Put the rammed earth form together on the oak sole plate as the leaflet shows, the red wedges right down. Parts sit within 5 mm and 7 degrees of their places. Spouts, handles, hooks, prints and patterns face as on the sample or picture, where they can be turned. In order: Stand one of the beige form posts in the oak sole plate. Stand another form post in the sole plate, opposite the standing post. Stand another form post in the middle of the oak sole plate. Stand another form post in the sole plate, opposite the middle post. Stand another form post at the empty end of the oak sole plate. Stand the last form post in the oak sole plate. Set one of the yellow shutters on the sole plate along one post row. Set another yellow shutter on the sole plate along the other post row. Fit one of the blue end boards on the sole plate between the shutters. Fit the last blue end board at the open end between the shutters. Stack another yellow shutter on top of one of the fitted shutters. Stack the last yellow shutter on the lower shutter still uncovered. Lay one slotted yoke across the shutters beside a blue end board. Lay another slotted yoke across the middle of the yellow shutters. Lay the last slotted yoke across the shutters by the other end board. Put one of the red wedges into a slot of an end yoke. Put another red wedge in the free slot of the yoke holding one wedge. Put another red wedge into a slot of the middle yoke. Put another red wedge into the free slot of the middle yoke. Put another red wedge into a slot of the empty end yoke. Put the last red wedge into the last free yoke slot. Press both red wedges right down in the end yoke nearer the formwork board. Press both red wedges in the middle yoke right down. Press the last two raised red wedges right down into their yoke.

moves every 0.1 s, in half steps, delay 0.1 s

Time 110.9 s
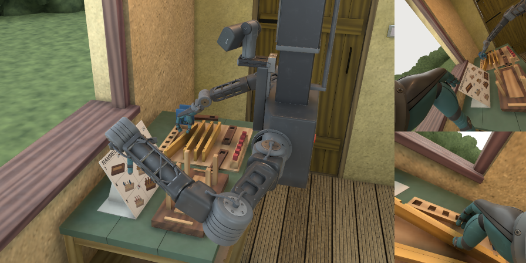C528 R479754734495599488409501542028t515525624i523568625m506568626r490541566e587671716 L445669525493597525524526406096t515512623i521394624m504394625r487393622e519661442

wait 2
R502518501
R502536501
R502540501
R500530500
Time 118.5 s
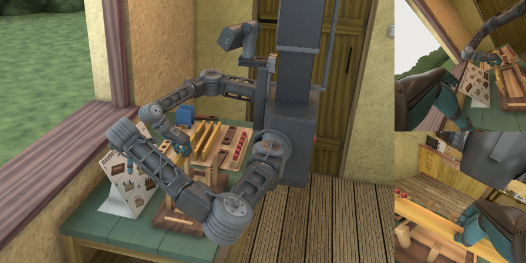C528 R484713606507598517596498473010t516533624i524558625m509558625r490543556e513659667 L445669525493597525524526406096t515512623i521394624m504394625r487393622e519661442

hold
R500498500
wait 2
R502524501502502501500
R503552499504502500500
R503576499e495530492
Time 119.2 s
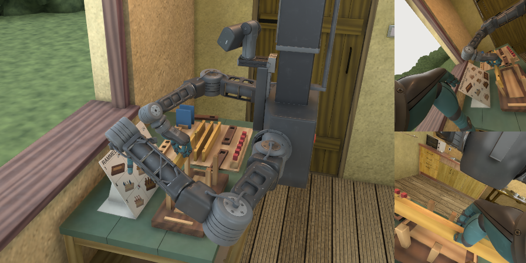C528 R484717606507598517596498472010t516533624i524558625m509558625r490543556e513662667 L445669525493597525524526406096t515512623i521394624m504394625r487393622e519661442

R501584498e497536491
R500586500e497538491
R500584500e496540488
R497578501e499538490
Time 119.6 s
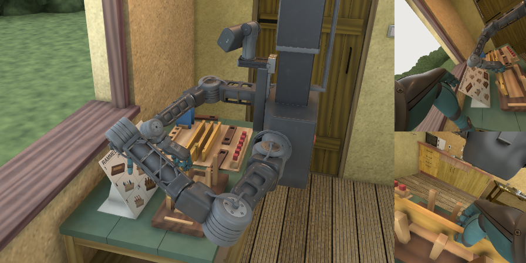C528 R484737606507598518596498472010t516533624i524558625m509558625r490543556e512670665 L445669525493597525524526406096t515512623i521394624m504394625r487393622e519661442

R494570501e499538487
R493552503e497526486
R494536501e500514493
R497518501
